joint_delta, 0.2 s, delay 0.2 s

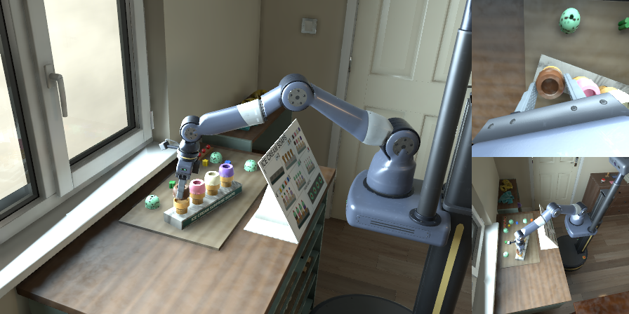R joints -23 71 36 0 63 3, 694 269 134, 17 6 -98, 35 -94 0, 55. Torso joints 575. Base. Camera 34 1418 900, 34 -83 -44, -92 -39 2

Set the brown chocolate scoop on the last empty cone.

R499509503500488502496 B500500500
